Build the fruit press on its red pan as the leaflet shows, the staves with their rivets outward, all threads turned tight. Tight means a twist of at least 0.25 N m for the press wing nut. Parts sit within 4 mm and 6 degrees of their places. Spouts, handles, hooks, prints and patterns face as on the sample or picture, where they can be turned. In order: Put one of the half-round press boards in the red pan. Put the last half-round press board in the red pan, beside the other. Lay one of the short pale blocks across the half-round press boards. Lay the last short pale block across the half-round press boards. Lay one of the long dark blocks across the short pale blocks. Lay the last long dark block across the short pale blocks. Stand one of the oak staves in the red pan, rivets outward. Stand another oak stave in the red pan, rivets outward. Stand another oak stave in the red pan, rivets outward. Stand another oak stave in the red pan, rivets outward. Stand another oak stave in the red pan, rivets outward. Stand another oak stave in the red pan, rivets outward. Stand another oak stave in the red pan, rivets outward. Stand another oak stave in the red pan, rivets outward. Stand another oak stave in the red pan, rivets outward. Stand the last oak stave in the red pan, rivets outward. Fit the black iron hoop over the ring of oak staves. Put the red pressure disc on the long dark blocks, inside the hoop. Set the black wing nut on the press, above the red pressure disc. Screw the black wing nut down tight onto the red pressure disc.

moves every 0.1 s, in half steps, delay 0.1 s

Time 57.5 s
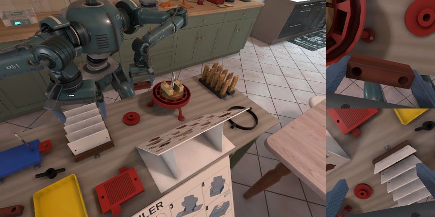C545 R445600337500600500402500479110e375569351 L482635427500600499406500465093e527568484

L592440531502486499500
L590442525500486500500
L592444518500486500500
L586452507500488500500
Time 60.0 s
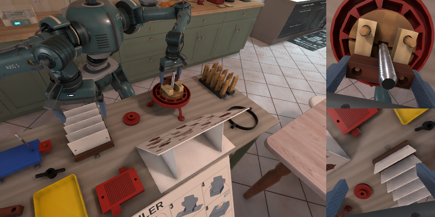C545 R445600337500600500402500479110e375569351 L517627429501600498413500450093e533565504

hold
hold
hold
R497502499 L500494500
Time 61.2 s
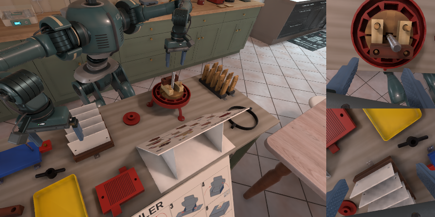C545 R425616323500600500402500479110e361576355 L523607436501600498404500471065e533558510

R423560445 L572484582502588499467e504512575
R421560446 L575486584502592499500e501516572
R420562444 L574486580502590499500e498518565
R420560444498500501500 L567486574499582498500e495514557
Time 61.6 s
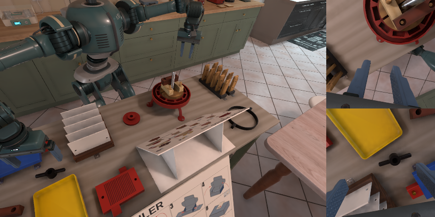C545 R409629311500600501402500479110e352579360 L539603452500600499406500533029e534560526

R423560445 L550488556500562500500
R423558447 L533490537502542499500
R423560445 L517496517502522499500
R420560444
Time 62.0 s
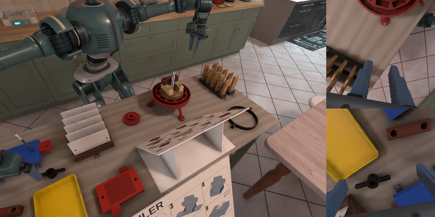C545 R392641300500600500402500479110e350580361 L548600463499600500427500568027e533563534

R426556448
R434550454498500501500
R455544465
R475536479
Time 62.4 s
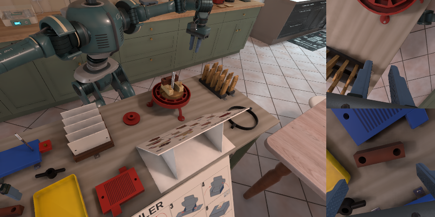C545 R377653289500600500402500479110e353581359 L549600463500600500427499569027e533563535

R491520493
hold
hold
R511502490498502501500
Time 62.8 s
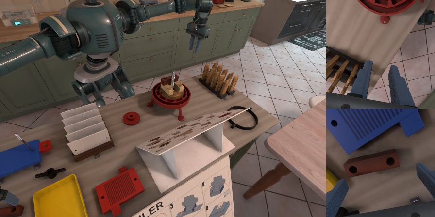C545 R375657288500600500402500479110e356581357 L549600463500600500427500569027e533563535

R520506480
R522514479
R514520486
R506524494
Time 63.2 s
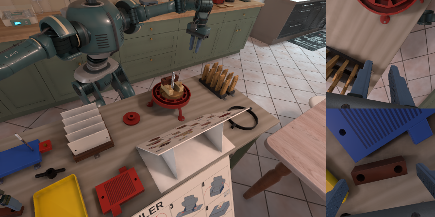C545 R379659284500600500402500480110e361582355 L549600463500600500427499569027e533563535

R501526497
R499530498e518504491
R500528500
R502516499
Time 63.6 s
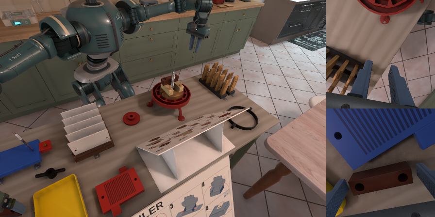C545 R379665284500600500402500480110e365584353 L549600463500600500427500569027e533563535

hold
hold
R500500500500500500460
R498500501500500500460
R498500501500500500460
